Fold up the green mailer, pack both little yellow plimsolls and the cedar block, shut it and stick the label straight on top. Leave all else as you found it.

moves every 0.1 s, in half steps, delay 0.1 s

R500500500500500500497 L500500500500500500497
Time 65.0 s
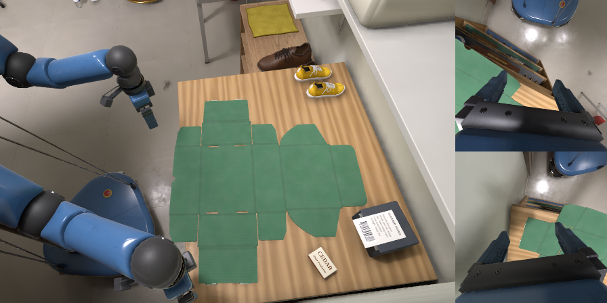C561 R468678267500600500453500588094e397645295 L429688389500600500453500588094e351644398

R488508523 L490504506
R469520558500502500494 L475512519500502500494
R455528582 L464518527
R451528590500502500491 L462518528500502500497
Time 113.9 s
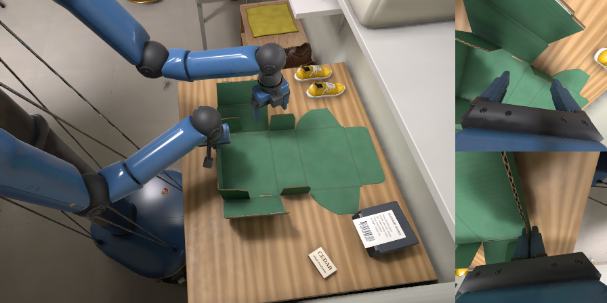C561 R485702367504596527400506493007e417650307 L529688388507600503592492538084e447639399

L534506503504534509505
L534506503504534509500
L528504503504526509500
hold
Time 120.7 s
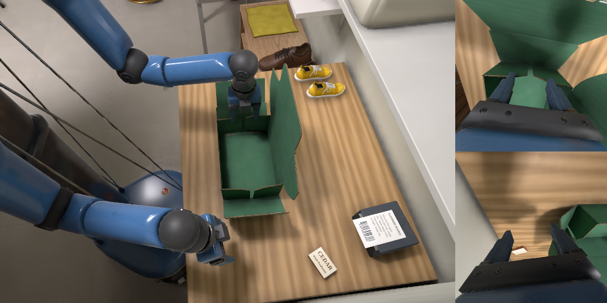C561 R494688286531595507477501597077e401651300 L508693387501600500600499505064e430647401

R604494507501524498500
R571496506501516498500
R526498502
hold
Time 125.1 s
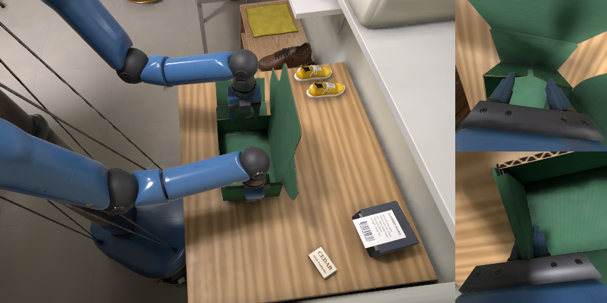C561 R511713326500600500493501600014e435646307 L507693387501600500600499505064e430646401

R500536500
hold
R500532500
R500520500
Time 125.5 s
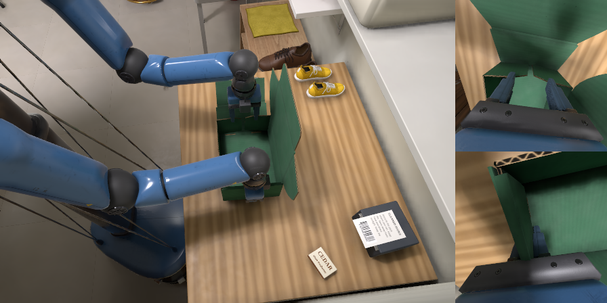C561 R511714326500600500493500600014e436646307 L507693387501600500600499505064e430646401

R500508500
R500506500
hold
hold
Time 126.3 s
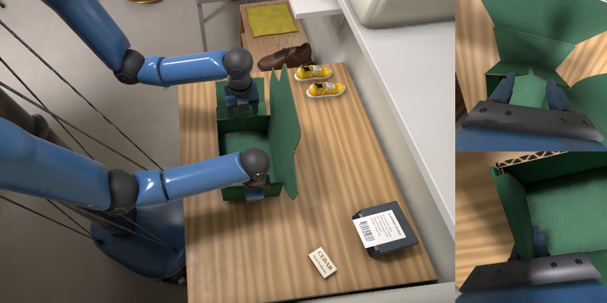C561 R511713326500600500493500600014e435646307 L506690387508600500599492511064e426648402

L433482500498480481500
L439490501495476487493
L443498503494472495500
L445502504491472500500
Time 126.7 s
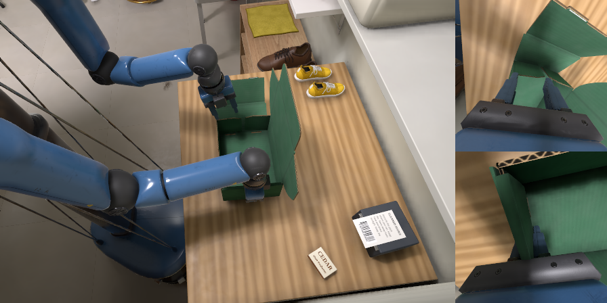C561 R511713326500600500493500600014e435646307 L492686387521598501594480528053e407651405

L447502507490472502500
L452502512493470501500
L459502515493470501497
L467502517490470502500
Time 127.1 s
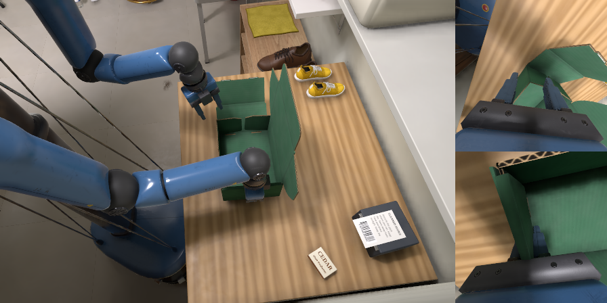C561 R511713326500600500493500600014e435646307 L480687389521598499585482550050e395651408

L474502521490470502500
L481502524491470500500
L486504533493470501500
L488504543493470501500
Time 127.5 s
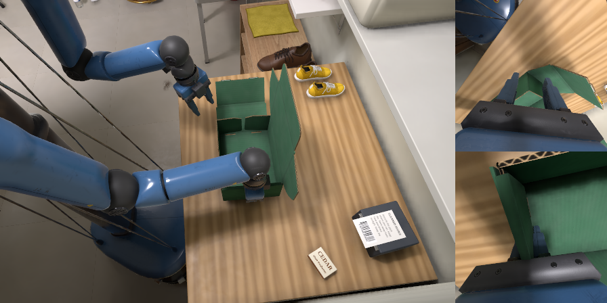C561 R511713326500600500493500600014e435646307 L474687394521598497571487569050e387650409

L489504548491470500500
L492506552491472500503
L497504556494472499500
L501502561494470499510
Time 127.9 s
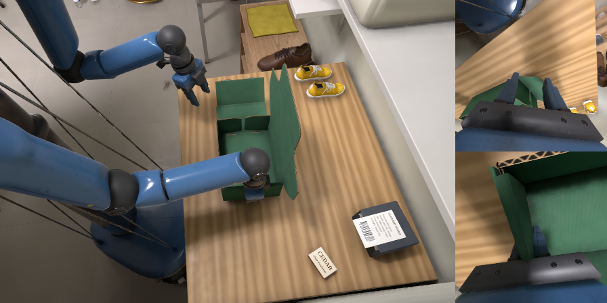C561 R511713326500600500493500600014e435646307 L472688406522598495554492584050e382650406

L507502571495470497500
L515502579496470496518
L524502577496470494500
L531502567496470494523
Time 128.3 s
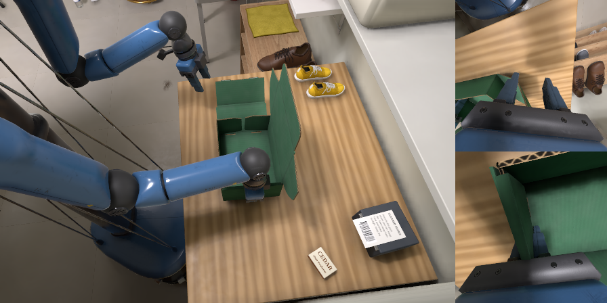C561 R511713326500600500493500600014e435646307 L474688421525597496533496594057e384650402

L538502546497470496500
L547502526497472496504
L564504514498474495500
L580506511498474495503
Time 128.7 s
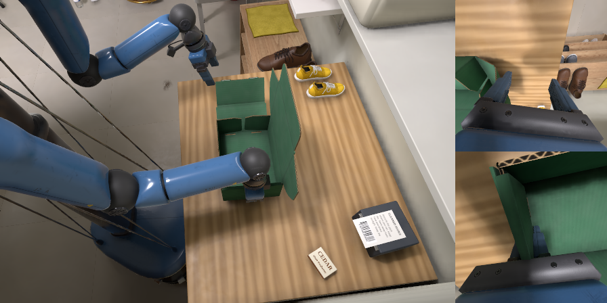C561 R511713326500600500493500600014e435646307 L484689430529596499511498599077e392651403

L596510510496476496500
L598510506496478496500
L564502483499486497500
L525496454
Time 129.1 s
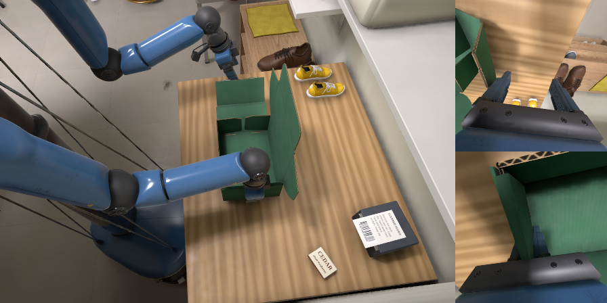C561 R511713326500600500493500600014e435646307 L503690431532595502494500600080e408651409

L506494443
L502494443
L503486453499500502500
L506476461498500504500
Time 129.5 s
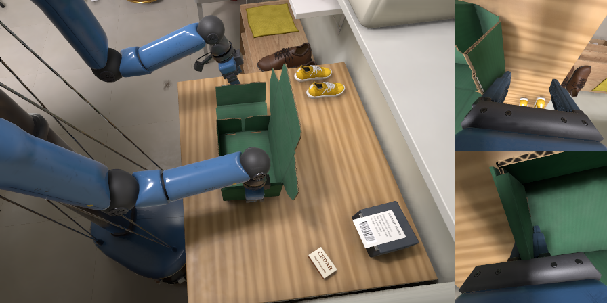C561 R511713326500600500493500600014e435646307 L504689420532595503493500600080e409651408

L507476445495502506500
L509486424491502509500
L510498413488504514500
L510512413486504520500
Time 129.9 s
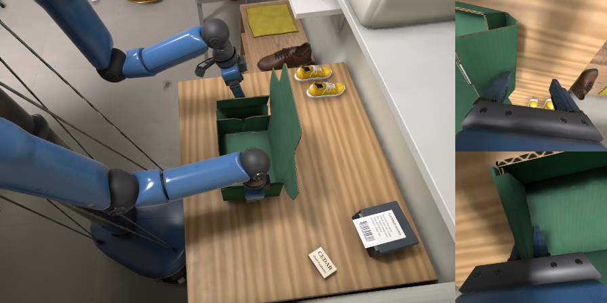C561 R511713326500600500493500600014e435646307 L506684406527596498494504600080e412651407

L508530417484502523500
L507544423485502526494
L505550440489502521500
L503550454495500515480
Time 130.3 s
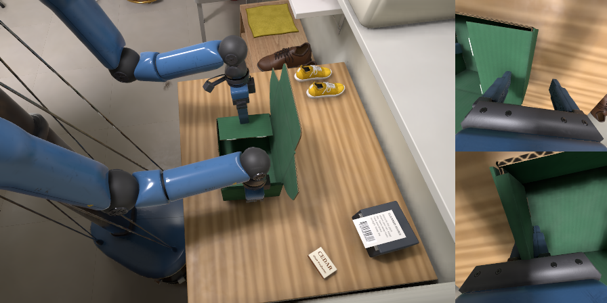C561 R511713326500600500493500600014e435646307 L507691389509599487494513599080e423649404

L501550471499500511500
L502546487500500509465
L503544499
L502540505502500501478
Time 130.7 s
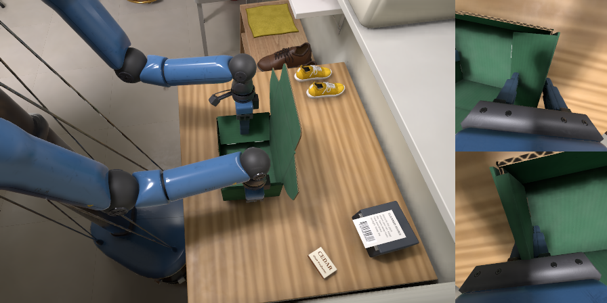C561 R511713326500600500493500600014e435646307 L507702383501599486493514599044e427647403

L502532510506500501500
L501526512511500501485
L500526513515500501500
L500524509517500502492
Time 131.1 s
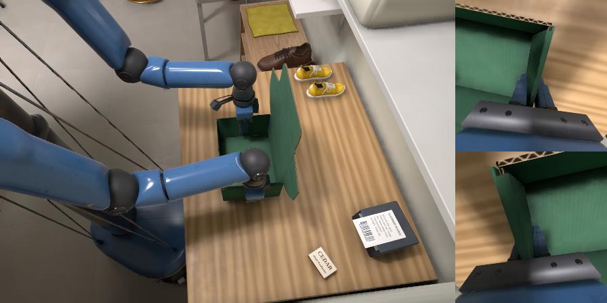C561 R511713327500600500493500600014e435646307 L507707385501600492493508599019e428647402

L500526509513500502500
L499532506508500502500
L500534504
L501530503
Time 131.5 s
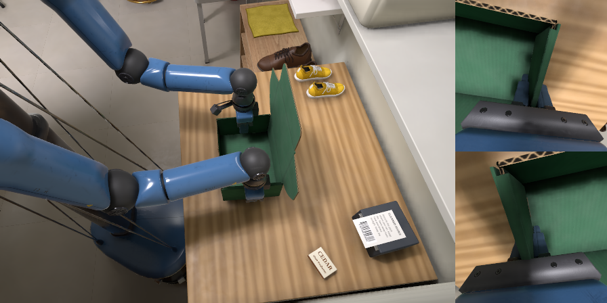C561 R511713327500600500493500600014e435646307 L507710386500600500493500600015e429647401

L501524503
L499520502
L499522502
L499524502
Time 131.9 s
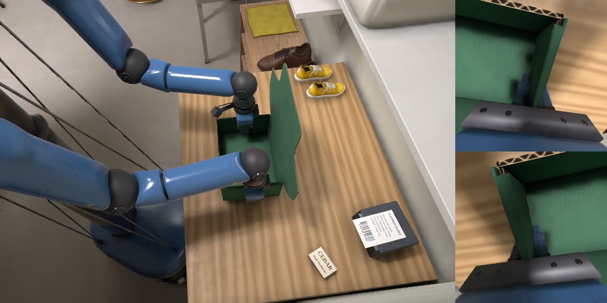C561 R511713327500600500493500600014e435646307 L507712387500600500493500600014e429647401

L499530502
L499534502
L499536502
R502508501 L499536502
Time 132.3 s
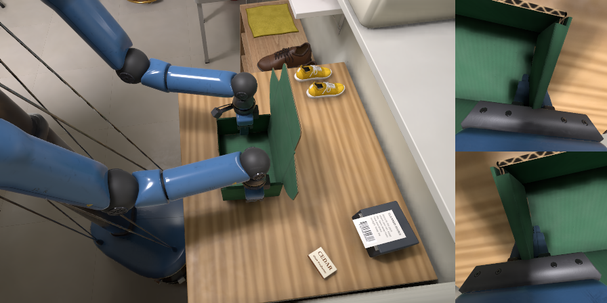C561 R511713327500600500493500600014e436646307 L507713387500600500492500600014e430646401

L499534502
R502508501500500500504 L499532502
R502504501 L499520502
R500498500500500500510 L499508502500502500510
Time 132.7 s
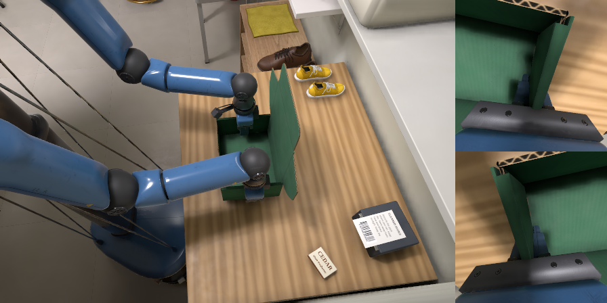C561 R511713327500600500493500600014e436646307 L507713387500600500492500600014e430646401

L499500502
R500498500 L500496500
hold
hold
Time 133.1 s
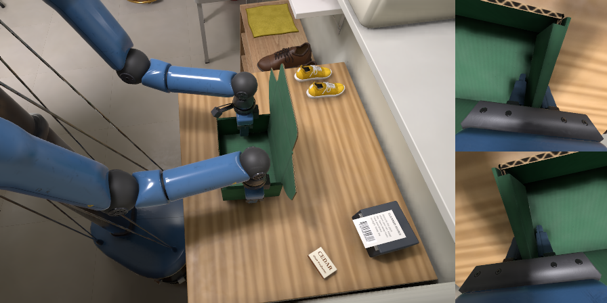C561 R511713327500600500493500600024e434646306 L507713387500600500493500600024e429647401

L500500500
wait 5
R497498501
R496498500
hold
hold
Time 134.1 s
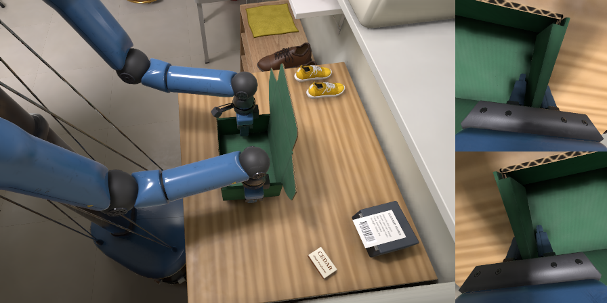C561 R511713327500600500493500600024e434646306 L507713387500600500493500600024e429647401

R500460500500500496506 L500460500501500494506
R502420501501500489508 L499420502500500487508
R499406502502500483500 L499404502500500482500
R496410496501500480509 L497410505503500481509
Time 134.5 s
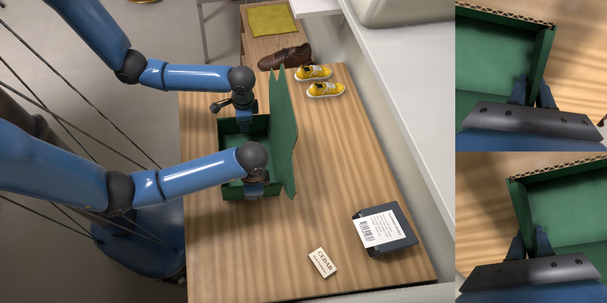C561 R511704327504600501493500600029e432647306 L507704387505600500493500600026e426648402

R497428470500496487500 L496428525502500483500
R501450445499492493506 L496452549501500489500
R506468429497488496500 L498468568502498492500
R511476423496488498506 L500474576502498492505
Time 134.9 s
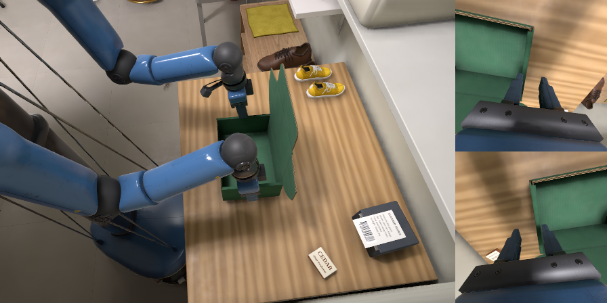C561 R511688321515599501490500599044e427649303 L506688392517599501493500600035e420649404

R514480418498490499500 L501476583502498492500
R515482416498490499507 L501476588502498492503
R516484419496488498500 L505478585502498492500
R518484424496488498506 L508480578502500492503
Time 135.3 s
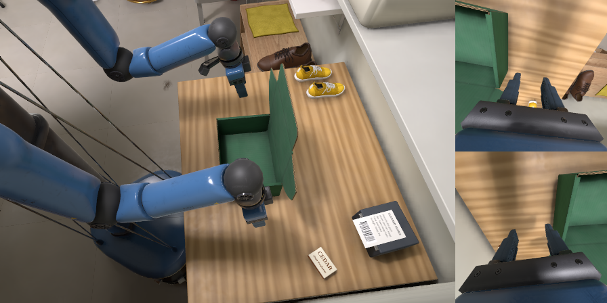C561 R513683303515599501481501598057e428649300 L507683410523597502492500600043e417650407

R519484434496488498500 L512482562502500492500
R523486444496490498506 L514484543502498492500
R528486458496490498500 L520486523502498492500
R535484466499488497506 L525486508502498492505
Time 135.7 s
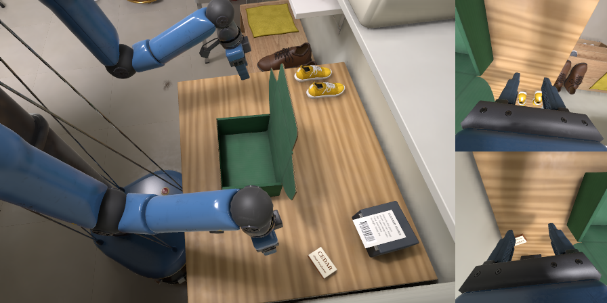C561 R518680288517599501472504596069e433647296 L509679424529596503491500600046e418650410

R546484471499488497500 L532484503502498492500
R555484474496490498507 L539484502502498492503
R567486477496490498500 L546486503500500491500
R579486481497488496506 L555488503500500491503
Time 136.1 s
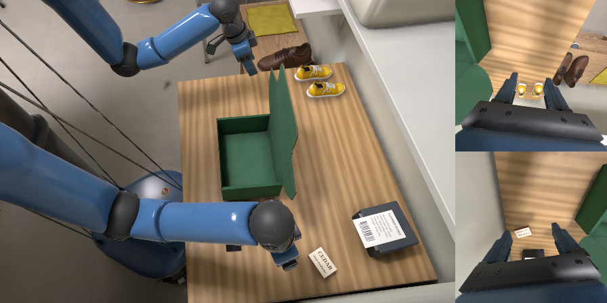C561 R527676281518598501464506593082e442643293 L516675426535594504490500599054e422649410

R585484486499488497500 L563486504502498492500
R592484490499490497506 L568486502502498492503
R598486495497490496500 L574488503500500491500
R594488500497490496500 L579488503500500491500
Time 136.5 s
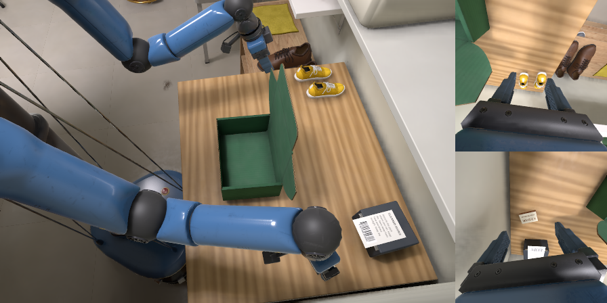C561 R546673278519598502456507590094e458634290 L530673426540591505489500599060e432646411

R557490502498494499500 L586488502503498490500
R519496503 L590488502503498490505
L593488502500498491500
L598488500500500491503
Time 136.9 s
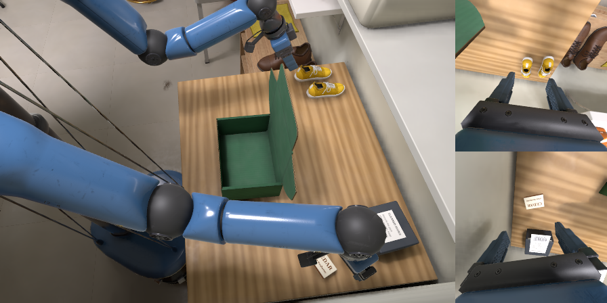C561 R559672277520598501452508587094e469624289 L549671427546588506488499599065e445640413

L604490498500500491500
L599492498500498491500
L563494500501498494500
L521498499
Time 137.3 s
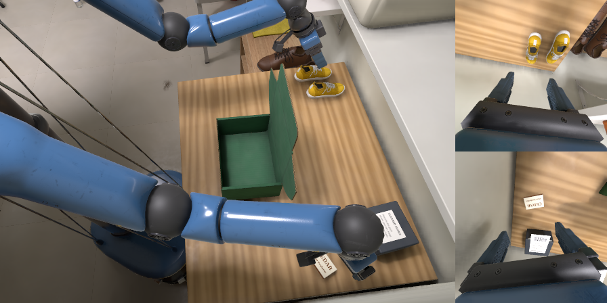C561 R559672277520598501452509587094e469624289 L571669426551586506487500599068e462628414

hold
hold
hold
hold
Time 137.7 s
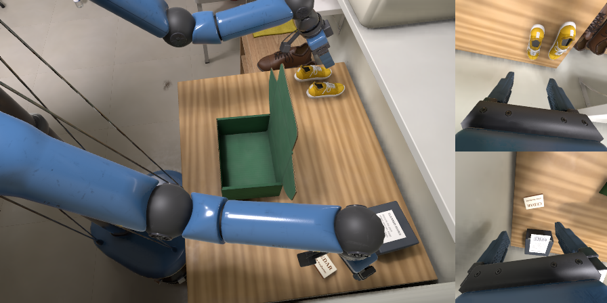C561 R559672277520598501452509587094e469624289 L574668426552585507487500599068e464626413

R502504501 L500504500
R502514501e498516499 L500514500e500514500
R500528500e498532499 L500530500e500532500
R498542499e498544499 L500542500e500542500
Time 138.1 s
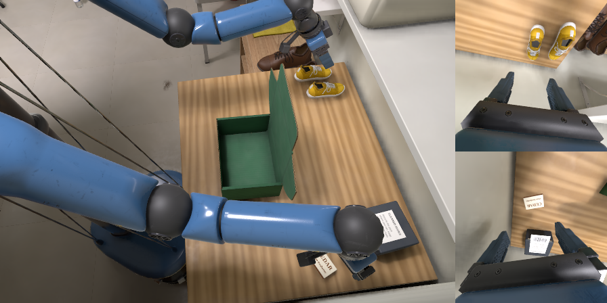C561 R559673278520598501452509587094e469625289 L574670426552585507487500599068e464627413

R500550500e498546499 L500550500e500544500
R500552500e497546501 L500552500e500544500
R500548500e497544501 L500548500e500544500
R500542500e498544499 L500542500e500542500
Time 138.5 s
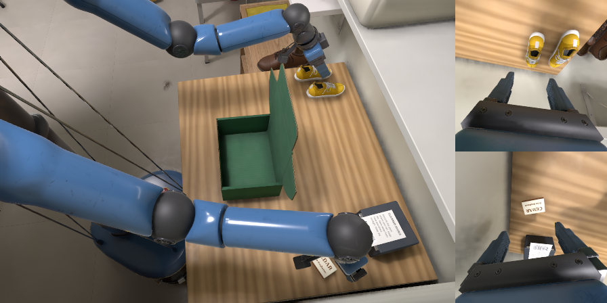C561 R559684278520598501452509587094e469635289 L574681426552585507487500599068e464637413

R498540499e498544499 L498540499e500542500
R498538499e498542499 L498538499e500542500
R500540500e500542500 L498540499e500542500
R500538500e500542500 L499538502e500542500
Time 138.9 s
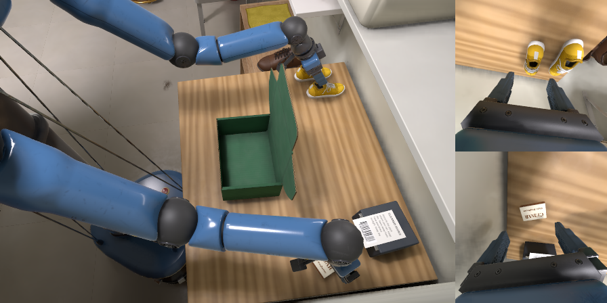C561 R559694277520598501452509587094e469645289 L574690426552585507487500599068e464646413

R500528500e500542500 L499528502e500540500
R500514500e500526500 L500514500e500524500
hold
hold
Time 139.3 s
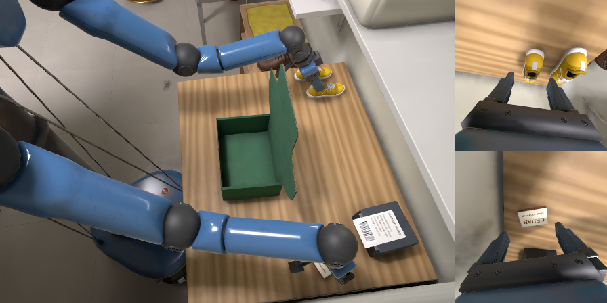C561 R559700277520598501452509587094e469653289 L574697426552585507487500599068e464654413

R497500501
hold
hold
R499522502500498509500 L511520505500492500500
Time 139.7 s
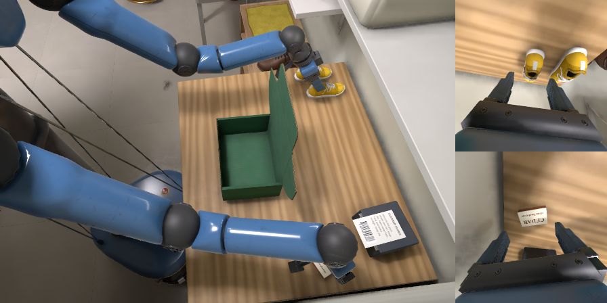C561 R559700278520598501452509587094e469652289 L574696426552585507487500599068e464654413

R496552503498498521500 L525546512500478500500
R495562502498500526500 L534558512500480500500
R496556500497500523500 L535558511500492500497
R496538498499500515500 L527544509500498500497
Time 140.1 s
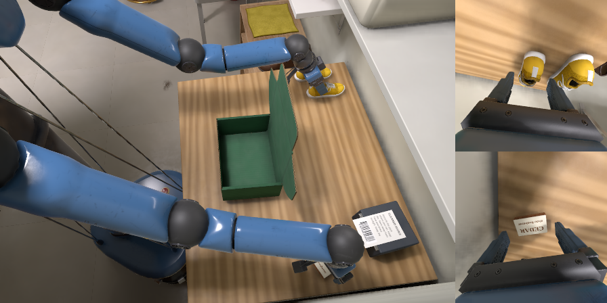C561 R558709278507600501451503587094e475646289 L578705428551585512477500597068e469649413

R496520500499500506500 L515526505501500498497
R496508500 L505510503
L500502500500500500500
hold
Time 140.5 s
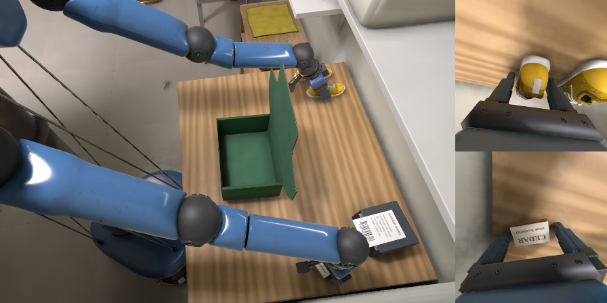C561 R558715278500600500450500587094e480639289 L583712429552585513476500597065e475641414

R500500500500500500468 L500498500500500500470
hold
hold
hold
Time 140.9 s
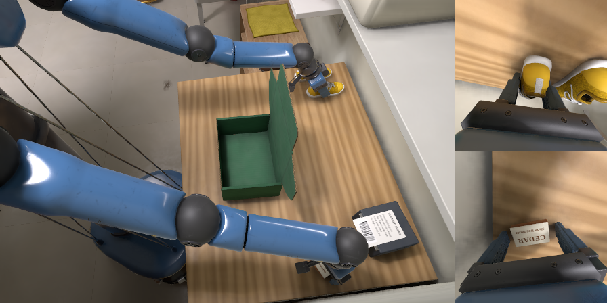C561 R558715278500600500450500587094e480639289 L583711429552585513476500597043e475640414

hold
hold
hold
hold
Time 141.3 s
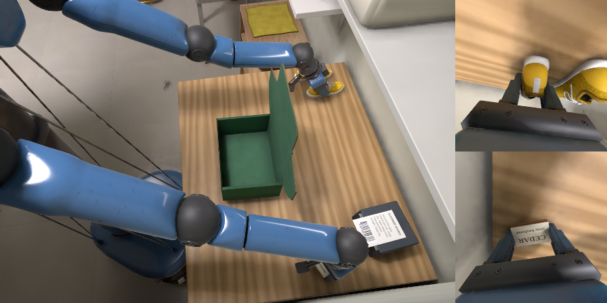C561 R558715278500600500450500587069e480639289 L582711429552585513476500597039e475640414

hold
R500490500501500498504 L497490501
R500476500 L496476500
R496460500500500491500 L494458499
R492448498502500483500 L487444498
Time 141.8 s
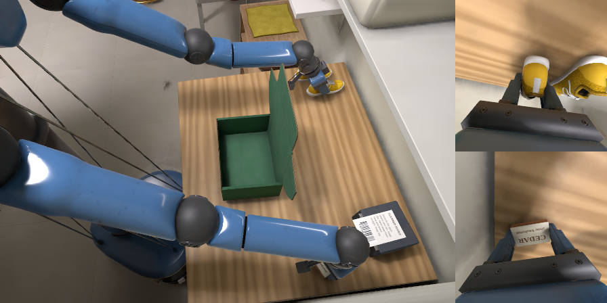C561 R558711278502600500450501587069e479641289 L582708429551585513476500597039e474642414

R487446498502500479500 L483438498
R487452498501500480500 L485446499
R493474501 L491472500
hold
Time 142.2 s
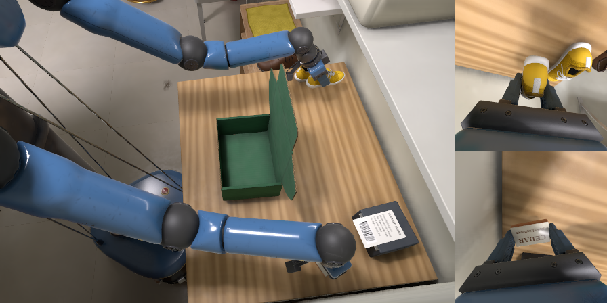C561 R556701278516599501451507587069e469653289 L579696429552585513476500597039e469648413

hold
hold
hold
L498496499
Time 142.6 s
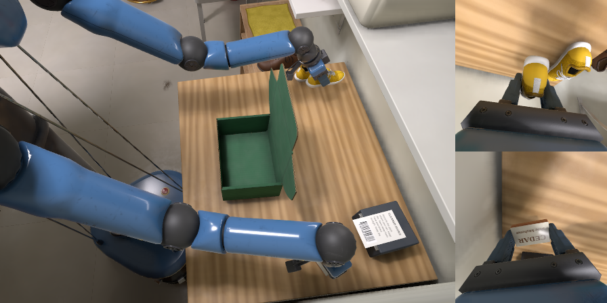C561 R556701278516599501451507587069e468653289 L579697429551585513476500597039e469648413

hold
hold
hold
R461486498497490496500 L463496497500502500500
